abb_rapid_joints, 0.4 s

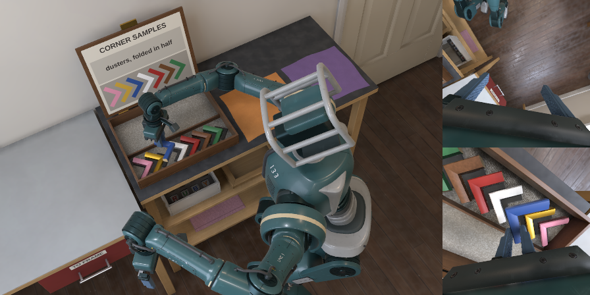R joints 86 25 -75 73 83 -102 55, 553 -134 79, 0 2 -100, 12 99 2, 17. L joints -11 129 30 89 129 -103 18, 386 388 305, 0 0 -100, 0 100 0, 110. Torso joints 264. Base. Camera 39 806 1521, 17 -54 -83, -98 -19 -8
T_ROB_R: MoveAbsJ [86.2,24.5,-74.5,73.3,83.1,-101.5,54.5], vmax, fine, tool0;
T_ROB_R: g_MoveTo 16.9;
T_ROB_L: MoveAbsJ [-11.0,129.1,29.7,89.3,129.2,-102.6,18.1], vmax, fine, tool0;
T_ROB_L: g_MoveTo 110.0;
Set_torso [264.1];
Set_base [0.0,0.0,0.0];

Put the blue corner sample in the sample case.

T_ROB_R: MoveAbsJ [82.1,24.6,-76.4,74.1,79.5,-97.9,54.8], vmax, fine, tool0;
T_ROB_R: g_MoveTo 8.8;
T_ROB_L: MoveAbsJ [-10.9,129.1,29.6,89.3,129.2,-102.7,18.2], vmax, fine, tool0;
T_ROB_L: g_MoveTo 70.0;
